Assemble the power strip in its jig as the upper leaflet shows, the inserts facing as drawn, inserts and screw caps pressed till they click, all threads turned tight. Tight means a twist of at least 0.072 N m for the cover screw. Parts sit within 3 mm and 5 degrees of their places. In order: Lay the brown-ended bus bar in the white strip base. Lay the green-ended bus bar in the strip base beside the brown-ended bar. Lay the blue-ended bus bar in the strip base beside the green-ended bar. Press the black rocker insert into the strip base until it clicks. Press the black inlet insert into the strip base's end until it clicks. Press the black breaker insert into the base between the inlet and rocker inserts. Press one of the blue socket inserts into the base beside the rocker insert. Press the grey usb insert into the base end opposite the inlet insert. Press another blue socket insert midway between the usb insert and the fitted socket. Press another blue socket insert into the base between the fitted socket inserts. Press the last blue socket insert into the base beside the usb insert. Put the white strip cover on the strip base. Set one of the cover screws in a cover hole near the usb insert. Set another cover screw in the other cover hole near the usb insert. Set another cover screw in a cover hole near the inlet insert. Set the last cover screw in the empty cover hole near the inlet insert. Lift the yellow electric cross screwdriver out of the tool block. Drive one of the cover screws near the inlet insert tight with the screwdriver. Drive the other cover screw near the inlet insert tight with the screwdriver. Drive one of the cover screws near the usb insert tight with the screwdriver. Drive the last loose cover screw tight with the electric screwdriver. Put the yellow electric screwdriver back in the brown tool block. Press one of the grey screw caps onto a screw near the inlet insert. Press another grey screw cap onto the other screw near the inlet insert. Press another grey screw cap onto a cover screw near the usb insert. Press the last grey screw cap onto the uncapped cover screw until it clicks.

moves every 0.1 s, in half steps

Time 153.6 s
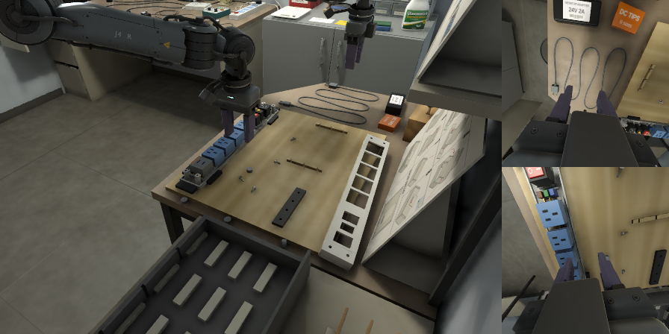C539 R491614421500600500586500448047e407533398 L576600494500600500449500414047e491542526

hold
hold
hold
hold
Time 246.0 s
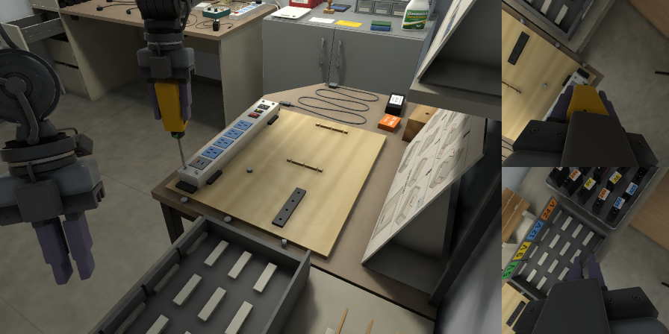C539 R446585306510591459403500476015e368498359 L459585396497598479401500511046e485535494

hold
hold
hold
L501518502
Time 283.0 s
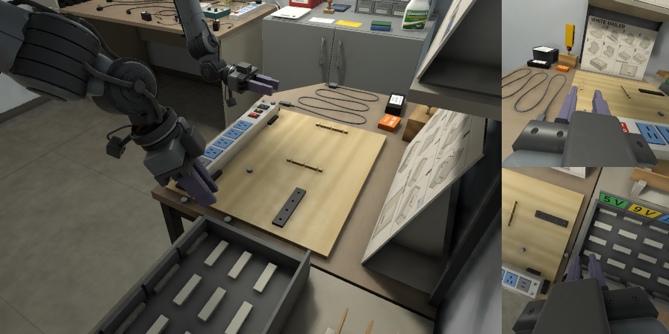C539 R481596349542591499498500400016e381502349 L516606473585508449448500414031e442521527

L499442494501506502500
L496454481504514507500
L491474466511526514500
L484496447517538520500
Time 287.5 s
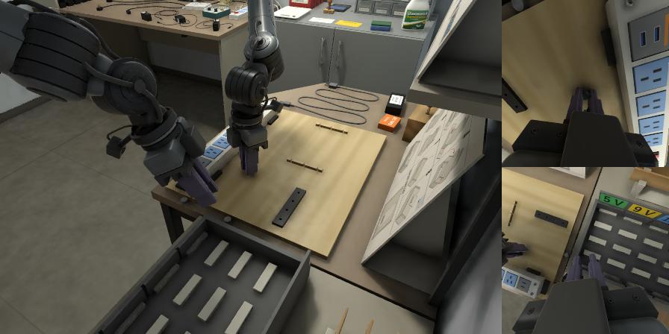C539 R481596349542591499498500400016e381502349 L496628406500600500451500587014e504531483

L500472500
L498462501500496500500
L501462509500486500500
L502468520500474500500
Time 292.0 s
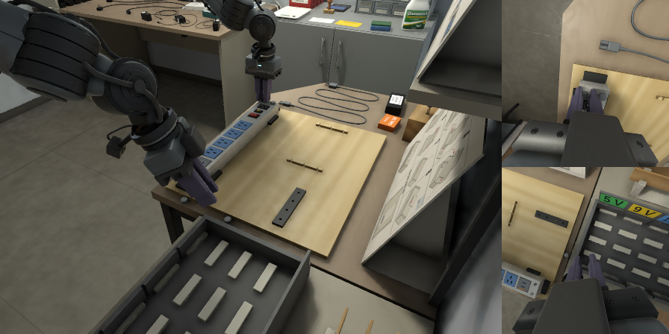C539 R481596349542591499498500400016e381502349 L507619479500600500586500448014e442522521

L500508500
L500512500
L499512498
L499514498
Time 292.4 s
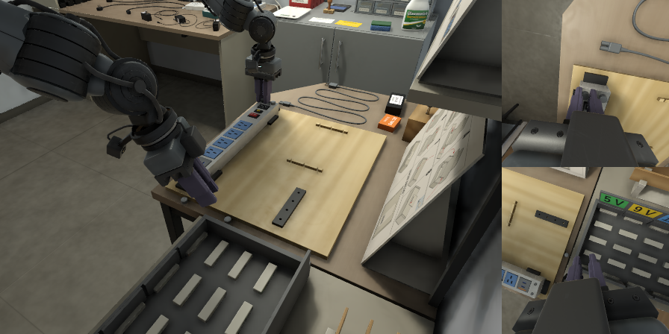C539 R481596349542591499498500400016e381502349 L507620479500600500586500448014e442522521

L499514498500500500500
L499512498
L499506498
L499500498
hold
L499498498
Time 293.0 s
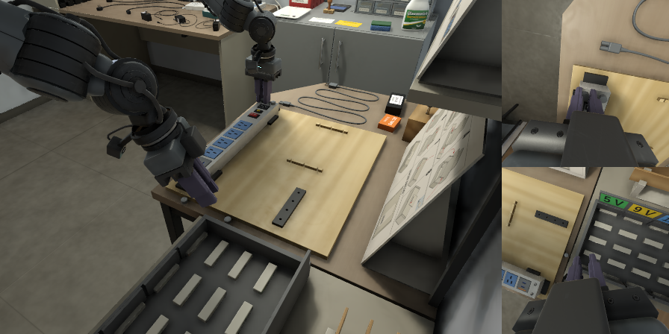C539 R481596349542591499498500400016e381502349 L507621479500600500586500448014e442522521

hold
L499498498500500500500
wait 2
L499500498500500500510
L499500498500500500508
hold
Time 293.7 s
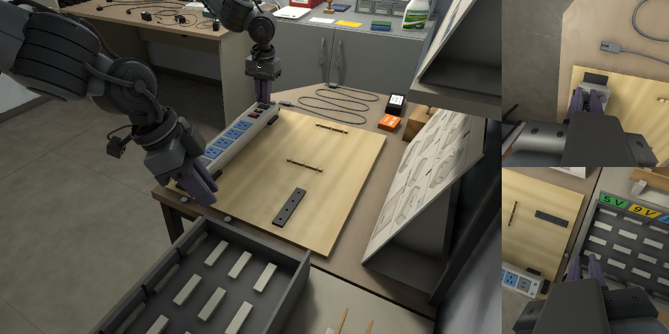C539 R481596349542591499498500400016e381502349 L507621479500600500586500449014e442522521

hold
hold
hold
R501500502500502500515 L500498500
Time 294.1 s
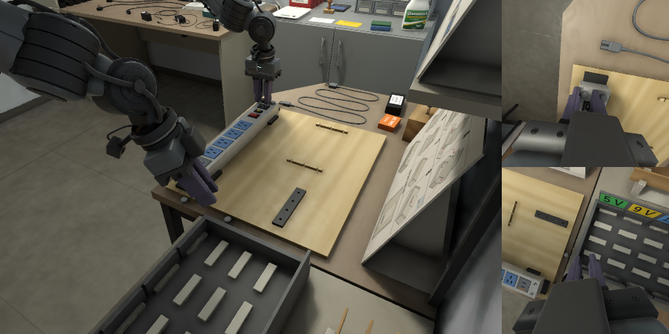C539 R481596349542591499498500400016e381502349 L507620479500600500586500449022e442522521

R498504504500510500500 L500492500
R492508507499518503500 L503484501
R486514515501532506500 L508472502500508500500
R481518523503548510500 L518464503500516500500
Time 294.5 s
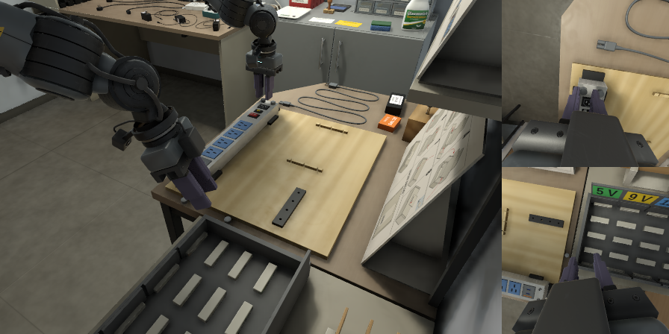C539 R479598351538592492479500402031e380504352 L509616479500600500584500445022e443522524

R476522531503560512500 L536464509500530500500
R476526533504566514500 L552468508500544500500
R475526536507566512500 L566474512500556500500
R472526535509566511500 L573478512500564500500
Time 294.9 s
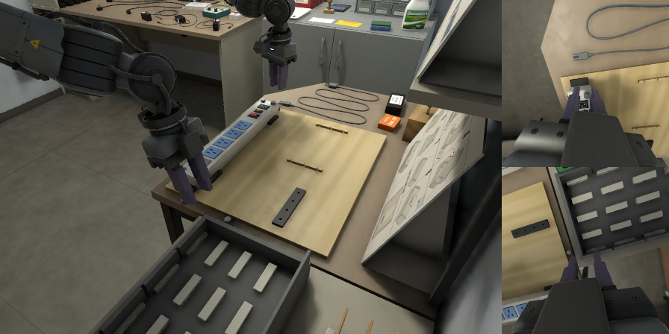C539 R473603359522596482435501424031e379513365 L521609481500600500558500419022e449524529

R471526536509568511500 L574480511500568500500
R473524537511568510500 L577482512500568500500
R474524539511566507500 L577482512500568500500
R474526539512566504500 L575482513500566500500
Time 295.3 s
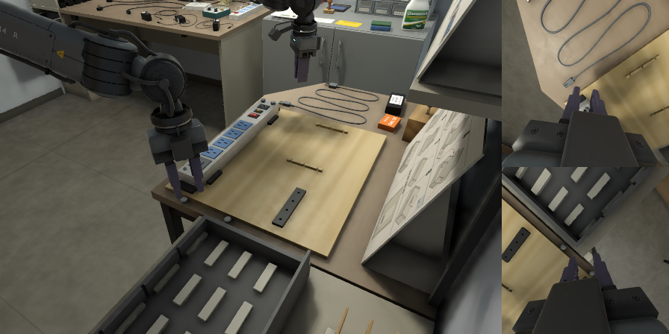C539 R467609367506598483406500466031e380522383 L537605484500600500510500400022e457529524

R474526539514568503500 L574480514500566500500
R475524541514568503500 L574480514500566500500
R478524541513566502500e509510576 L569484510500562500500
R479526538513564499500e508506572 L559486509500552500500
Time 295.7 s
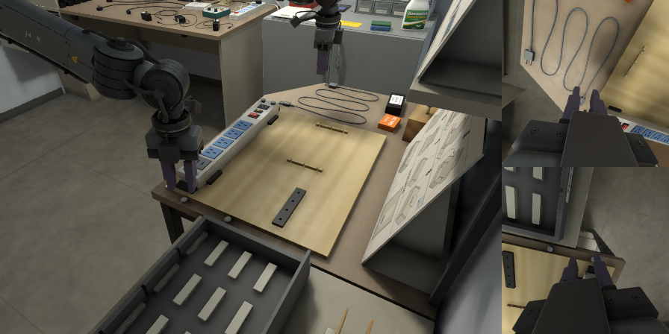C539 R462614376498600493402500517031e382525402 L553601486500600500462500407022e467534515

R480528536512560497500e510502571 L542490507500538500500
R483530534510552497500e510500564 L526492505500524500500
R488534523505536497500e510500540 L513496502500512500500
R495534510503520498500e511504519
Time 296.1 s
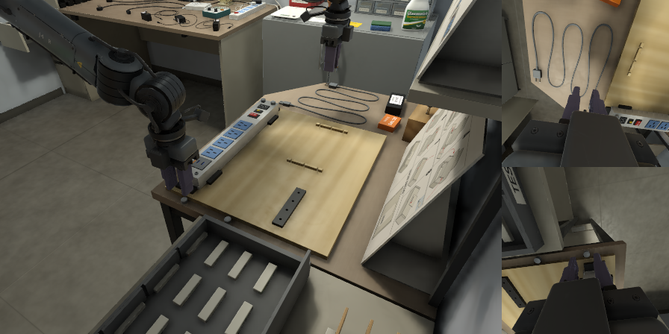C539 R459622382500600500413500549031e385526415 L558600487500600499448499415022e472535511

R498526504502510499500e509504504
R500518500e505502497
Re502502496
R500502500
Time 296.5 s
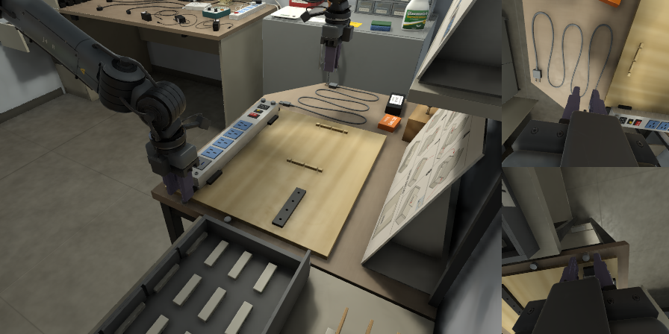C539 R459625382500600500415500552031e386527415 L558600487500600499448500414022e472535511

L500500500
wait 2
R499504498
R498508497
R498514497
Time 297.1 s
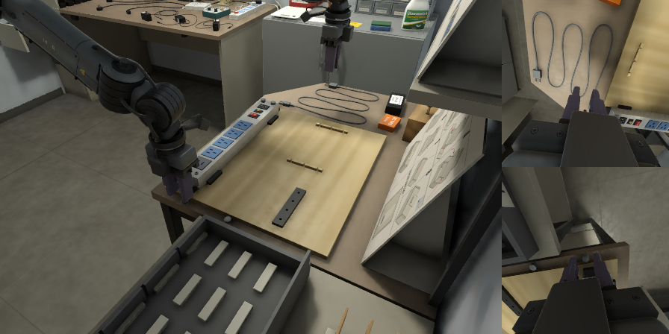C539 R458626382500600500414500552031e387527415 L558600487500600499448500414022e472535511

R499518498
R500520500
R500518500
R500514500
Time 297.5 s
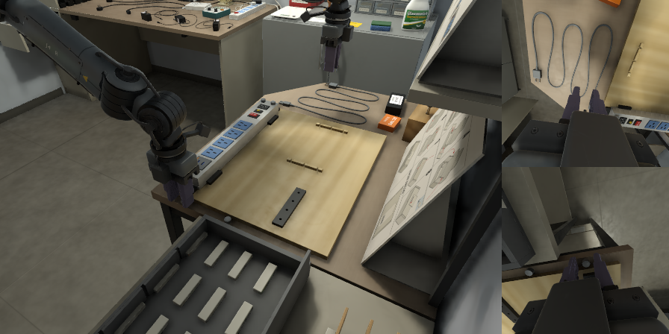C539 R458630382500600500414500552031e388528414 L558600487500600499448500414022e472535511

R500510500
hold
hold
R500500500500500500469
hold
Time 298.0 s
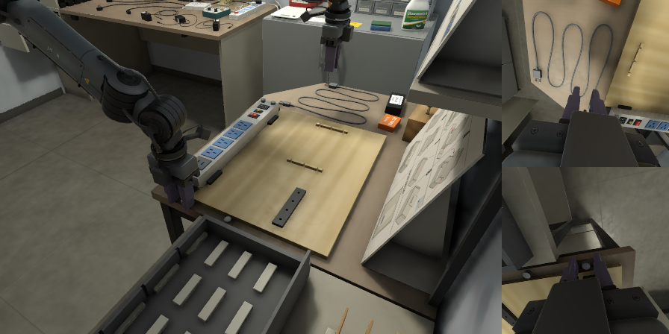C539 R458631382500600500414500552031e389528414 L558600487500600499448500414022e472535511

hold
hold
hold
hold
R500498500
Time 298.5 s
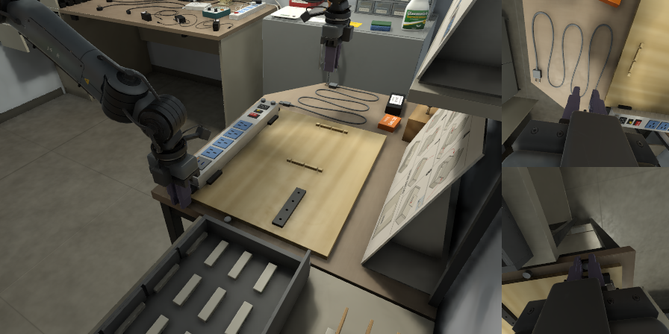C539 R458631382500600500414500552014e389528414 L558600487500600499448500414022e472535511

R500494500
R500488500
R500476500
R500466500
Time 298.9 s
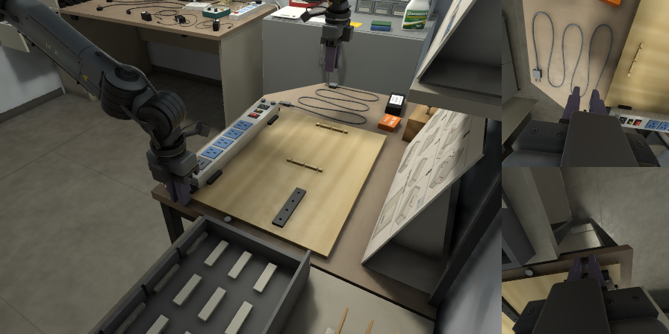C539 R458628382500600500414500552014e388527415 L558600487500600499448500414022e472535511

R501458502
R504456507
R515460521
R524468537
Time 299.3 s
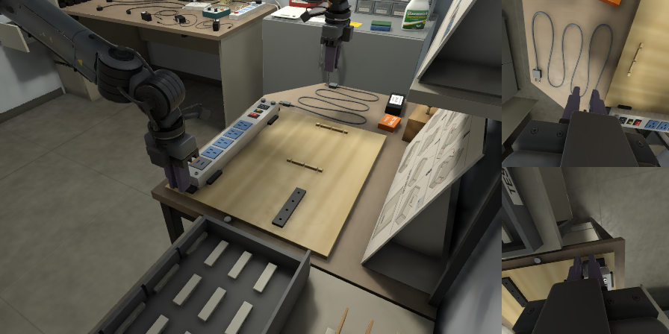C539 R460619384500600500414500552014e385525417 L558600487500600499448500414022e472535511

R528480542
R527492540
R519500528
R509504515
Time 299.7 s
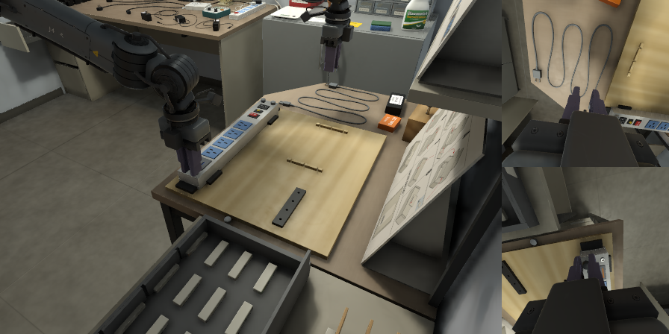C539 R465616392500600500414500552014e384526413 L558600487500600499448500414022e472535511

R504504507
hold
hold
hold
R500502500
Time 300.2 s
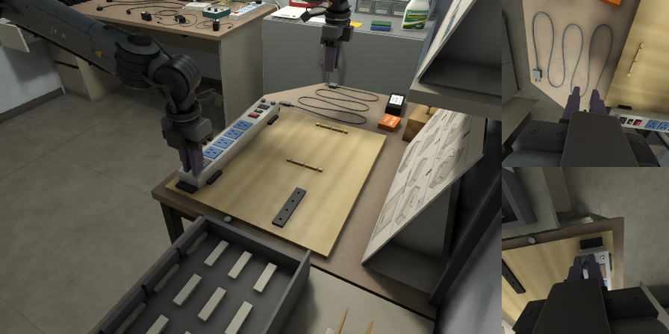C539 R466617393500600500414500552014e385526413 L558600487500600499448500414022e472535511

R499504498
R499506498
R500506500
R500506500
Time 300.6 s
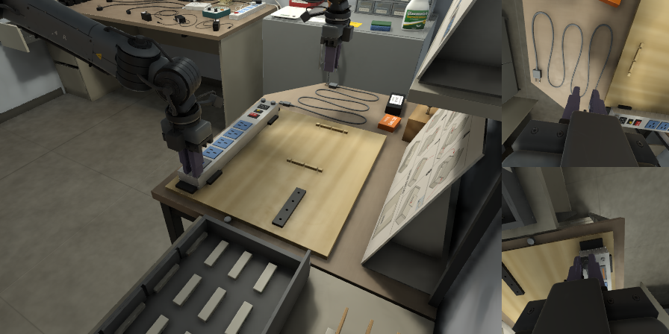C539 R466618393500600500414500552014e385526413 L558600487500600499448500414022e472535511

R499504498
R498504497
R498504497
R499504498
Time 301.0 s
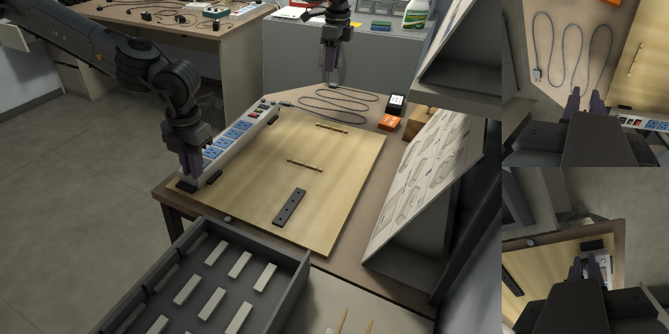C539 R465619392500600500414500552014e385526413 L558600487500600499448500414022e472535511

R500506500
R500510500
R500514500
R501518502
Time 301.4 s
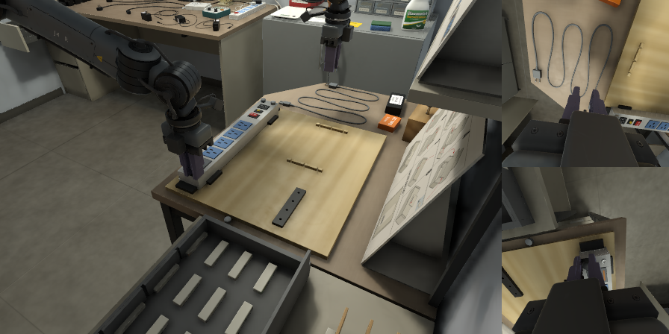C539 R466620393500600501414500552014e386527414 L558600487500600500448500414022e472535511

R498516497
hold
hold
R499506498
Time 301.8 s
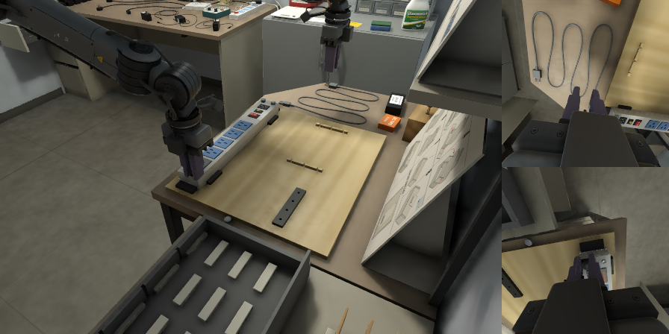C539 R466620393500600501414500552014e386527414 L558600487500600499448500414022e472535511

R499500498
hold
hold
hold
R499500498498500501510
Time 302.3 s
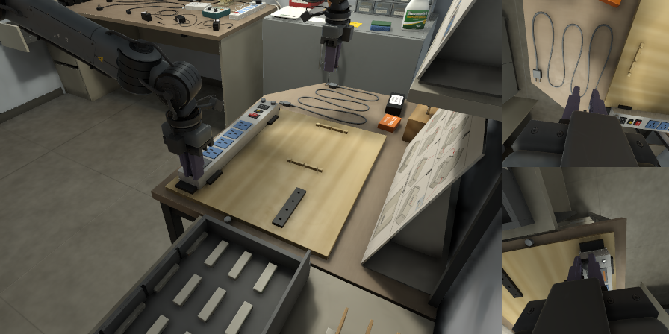C539 R466620393500600500414500552014e386527413 L558600487500600499448500414022e472535511

R499500498498500501508
hold
hold
hold
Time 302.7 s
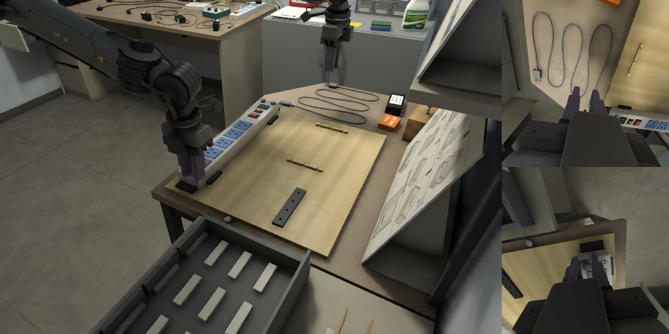C539 R465620392500600500414500552022e386527412 L558600487500600499448500414022e472535511

R500500500
R500494500500500500509
R500486500e492496495
R505476492e493498497
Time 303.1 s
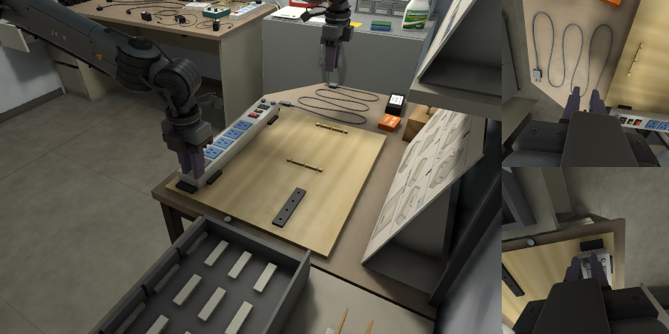C539 R465618392500600500414500552022e385526412 L558600487500600499448500414022e472535511

R514468480e503502505
R529468459e526510512
R547478434e555522509
R560492417e575532501
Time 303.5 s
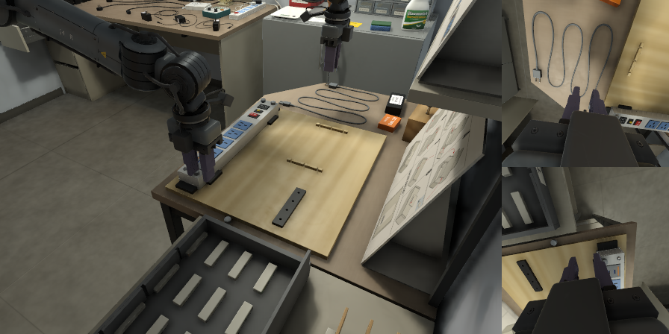C539 R473612381500600500414500552031e391529414 L558600487500600499448500414022e472535511

R561502412e585532486
R552514424e574524476
R536528448e553516472
R520540471e532510476
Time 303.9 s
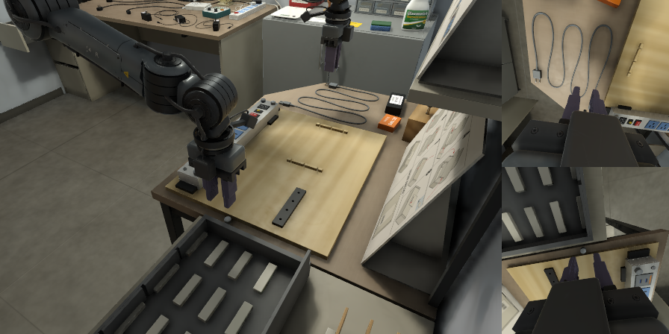C539 R483617367499600500414500552031e407534410 L558600487500600499448500414022e472535511

R507546489e516506481
R501540497e508502486
R498528501e504500491
R500516500e502500496
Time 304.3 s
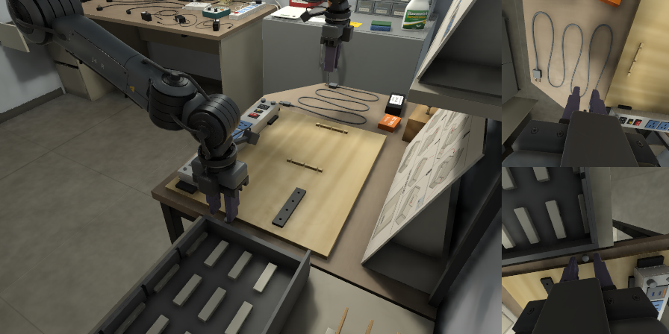C539 R484624366499600500414500552031e410535406 L558600487500600499448500414022e472535511

Re502500499
hold
hold
hold
R499508498
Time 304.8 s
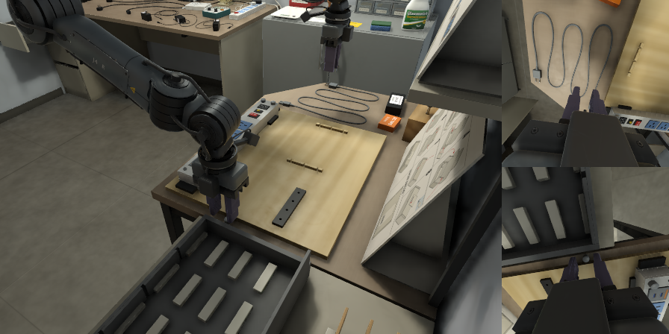C539 R484625366500600500414500552031e410535406 L558600487500600499448500414022e472535511

R499516498
R500524500
R500528500502500499500
R500522500
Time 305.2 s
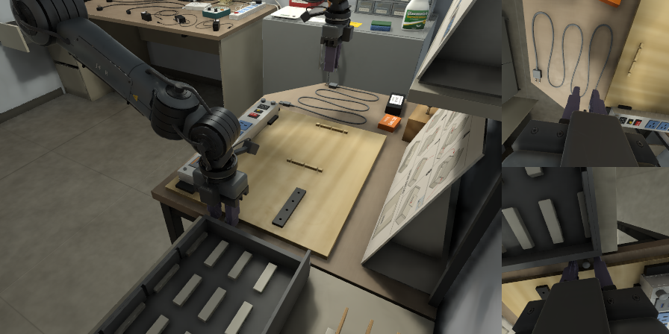C539 R483630366500600500414500552031e412536405 L558600487500600499448500414022e472535511

R500514500500500500469
hold
hold
R500500500
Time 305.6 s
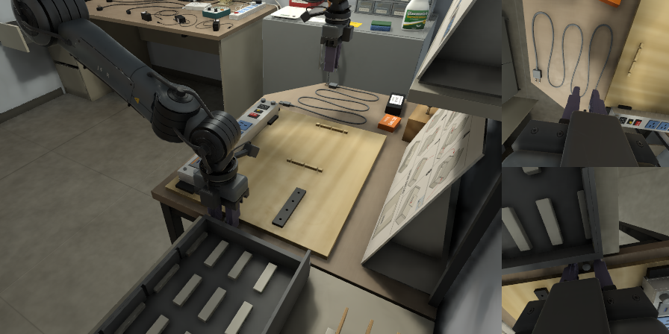C539 R484632366500600500414500552027e413536405 L558600487500600499448500414022e472535511

hold
hold
hold
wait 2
R500494500
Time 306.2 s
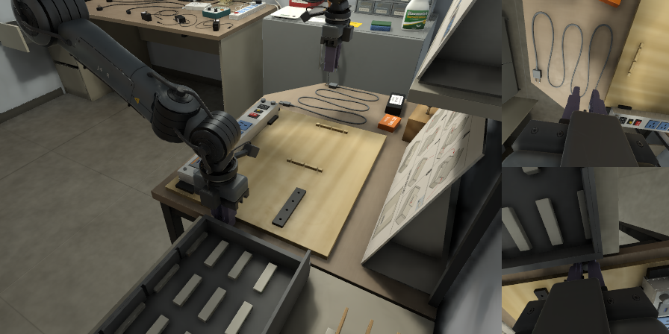C539 R484632366500600500414500552014e413536405 L558600487500600499448500414022e472535511

R500484500
R500470500
R500460500
R500454500
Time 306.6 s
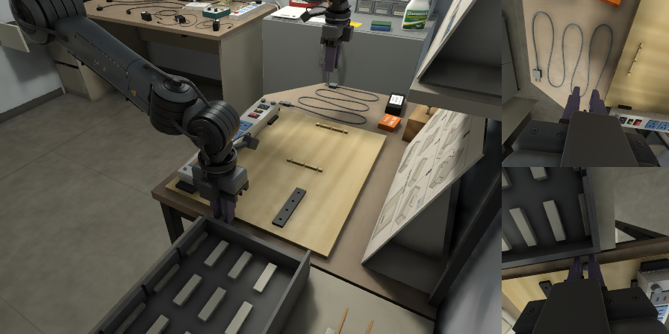C539 R484625366500600500414500552014e411535407 L558600487500600499448500414022e472535511

R498452504
R487456517
R471466536500500500500
R452480559
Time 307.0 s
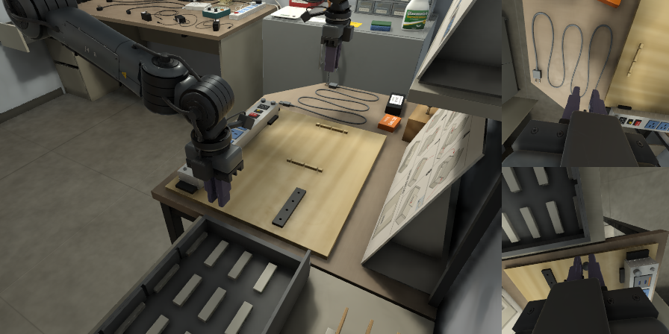C539 R480616370500600500414500552014e405534411 L558600487500600499448500414022e472535511

R435490579e415472521
R425498589
R424502588
R437506578
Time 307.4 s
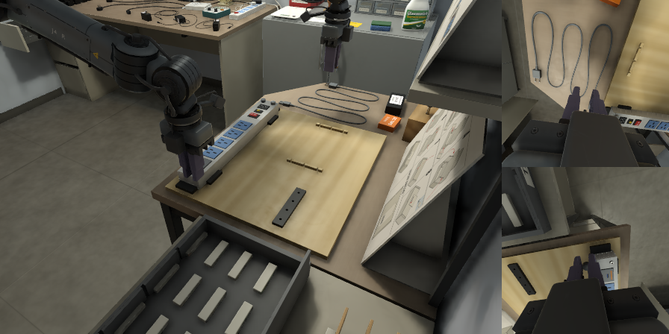C539 R465615388500600500414500552014e385526414 L558600487500600499448499414022e472535511

R453512558
R473512533
R489510513
R496506505
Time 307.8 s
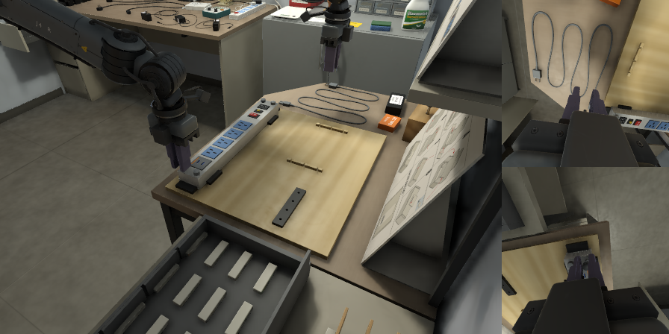C539 R458617397500600500414500552014e378522413 L558600487500600499448500414022e472535511

hold
R500500500
hold
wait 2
R501502502
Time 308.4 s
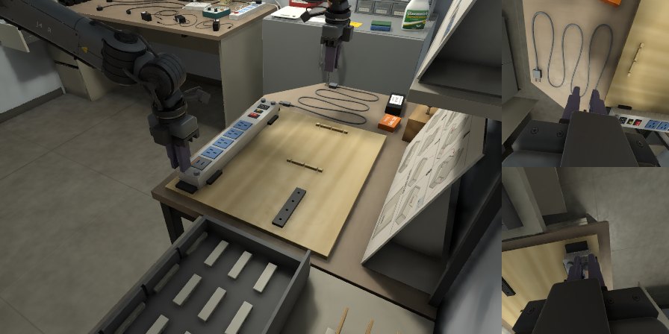C539 R458617397500600500414500552014e378522414 L558600487500600499448500414022e472535511

R501504502
R501504502
R500504500
R499506498
